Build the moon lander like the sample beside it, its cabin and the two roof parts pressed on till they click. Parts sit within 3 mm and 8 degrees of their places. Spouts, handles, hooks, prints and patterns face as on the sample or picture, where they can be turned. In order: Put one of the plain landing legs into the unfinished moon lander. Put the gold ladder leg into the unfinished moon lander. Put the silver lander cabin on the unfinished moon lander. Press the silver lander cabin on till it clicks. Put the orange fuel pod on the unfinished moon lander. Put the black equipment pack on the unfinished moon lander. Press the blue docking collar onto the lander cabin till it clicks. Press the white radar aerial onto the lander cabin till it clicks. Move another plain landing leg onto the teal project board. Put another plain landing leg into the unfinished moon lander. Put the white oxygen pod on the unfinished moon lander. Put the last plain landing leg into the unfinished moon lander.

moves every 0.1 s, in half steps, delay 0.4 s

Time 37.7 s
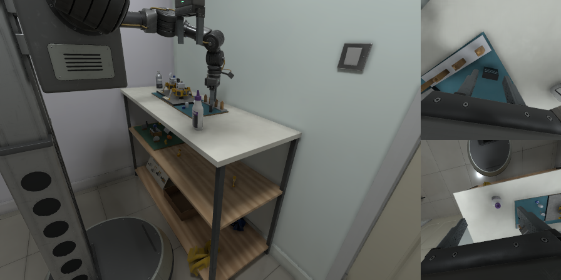C526 R481503438500600500441500580110e487402378 L506571508500600500480500402054e448481511

L497532500
L500540500
L500536500
L500524500
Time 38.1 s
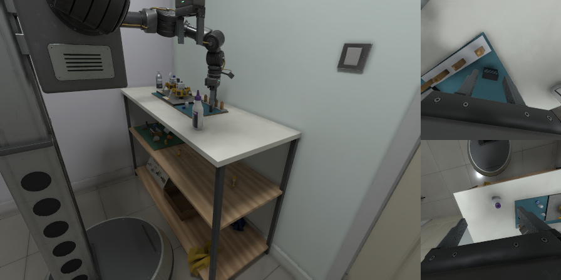C526 R481503438500600500441500580110e487402378 L506572507500600500480500402054e448482511

hold
L499504499
hold
L500500500500500500480
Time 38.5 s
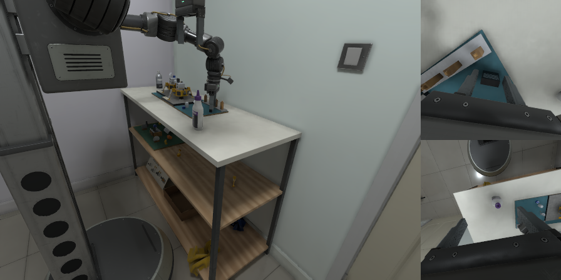C526 R481503438500600500441500580110e487402378 L505579507499600500480500402054e449487510

hold
hold
hold
hold
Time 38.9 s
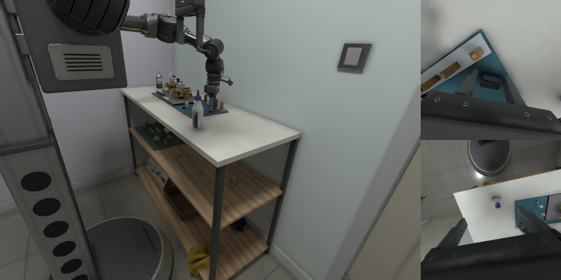C526 R481503438500600500441500580110e487402378 L505580507500600500480500402054e449487511

hold
hold
hold
L492486509500496500500
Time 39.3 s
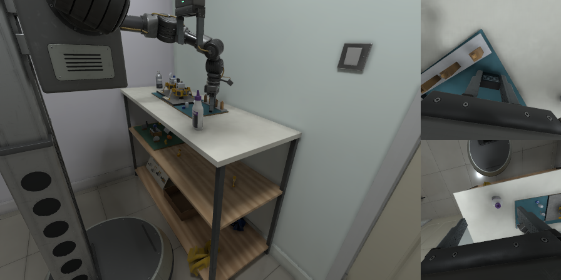C526 R481503438500600500441500580110e487402378 L505580507500600500480500402037e449487510

L480468525500490500500
L457442558500476500500
L437422586500466500500e434440578
L421410607500458500500e417424584
L416410610499456501500e415422572
L414410614499454501500e415424560
L416422613500454503500e419444550
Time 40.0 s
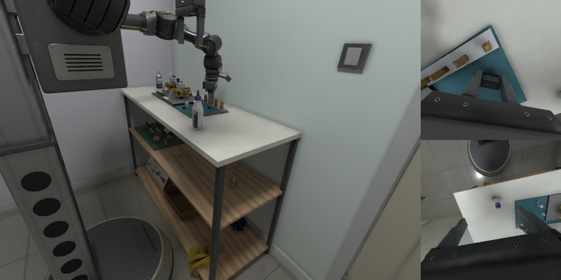C526 R482503438500600500441500580110e487402378 L500572515500600500491500400037e440479522

L417444614500454503500e425464543
L418472610499454501500e431476537
L429492595500462500500e447486528
L445504575501470501500
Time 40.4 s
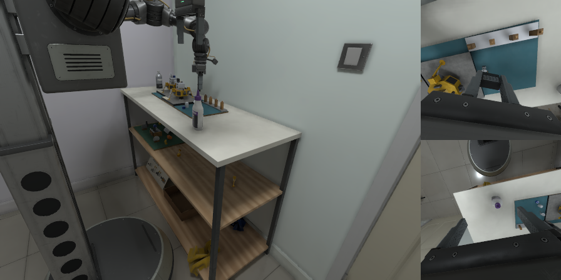C526 R481503438500600500441500580110e487402378 L483554538500600500522500403037e423465535

L468526544501482501500
L488548516
L500548503
L501536499
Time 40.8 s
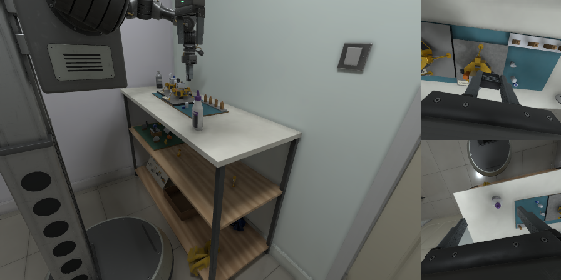C526 R481503438500600500441500580110e487402378 L467548559499600499550499413037e411462541

L500518500
hold
L500500500
hold
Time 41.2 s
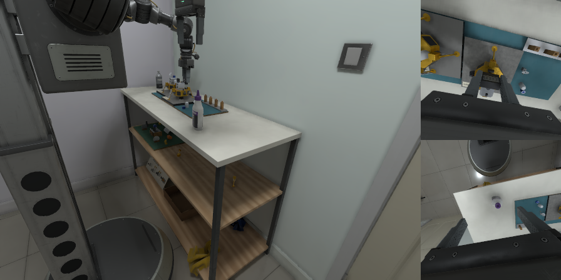C526 R481503438500600500441500580110e487402378 L465556563499600499554500416037e411467543

hold
hold
L500502497
L500504497
